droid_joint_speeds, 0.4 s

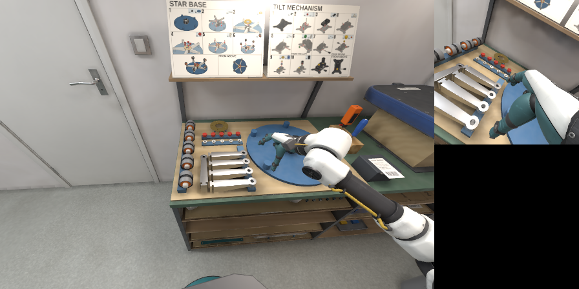R joints 8 66 131 51 -61 46, 491 -311 190, 18 25 -95, 98 -1 19, 96, tips 15 -12 123, 23 106 124, 6 106 125, -10 40 66, -21 39 60. Torso joints 245. Base. Head -13 35. Camera 137 -24 608, 72 -18 -67, -22 -98 2

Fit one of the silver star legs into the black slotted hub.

[-0.01, 0.06, 0.03, 0.10, -0.28, 0.27, 0.00, 0.000, 0.000, 0.000, 0.000, 0.000, 0.000, 0.000, 0.000, 0.000, 0.000, 0.000, 0.000, 0.000, 0.000, 0.000, 0.000, 0.000, 0.000, 0.000, 0.00, 0.00]
